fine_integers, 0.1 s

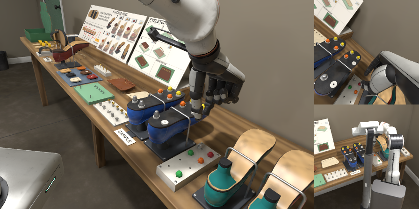R 565 278 172, 0 -1 -100, 66 75 -1, 7, tips 21 46 177, 22 87 178, 9 62 105, -14 57 94, -31 56 85. Base. Camera 458 -233 458, -4 88 -48, 100 8 6
56457,27783,17153,11076,29358,-128,716,2071,4586,17653,2191,8678,17836,881,6186,10546,-1422,5745,9383,-3062,5550,8465,0,0,0

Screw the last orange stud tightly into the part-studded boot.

57166,25856,16363,8373,30359,-82,751,2093,4526,17694,2249,8673,17833,914,6197,10579,-1426,5751,9404,-3029,5551,8464,2,6,0
